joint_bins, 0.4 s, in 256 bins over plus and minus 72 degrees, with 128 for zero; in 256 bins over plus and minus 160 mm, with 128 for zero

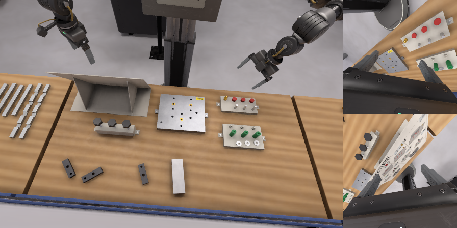R joints 134 49 -132 125 -69 18 -167, 430 -360 333, 0 0 -100, -56 -83 0, 110. L joints 74 80 -80 133 -70 9 97, 336 359 219, -1 -40 -92, 71 65 -29, 110. Torso joints 880. Base. Camera 942 57 857, -48 -4 -88, -14 99 3

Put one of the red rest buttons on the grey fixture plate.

128 128 128 128 128 128 128 255 157 112 94 129 128 120 113 255 128 128 128 128
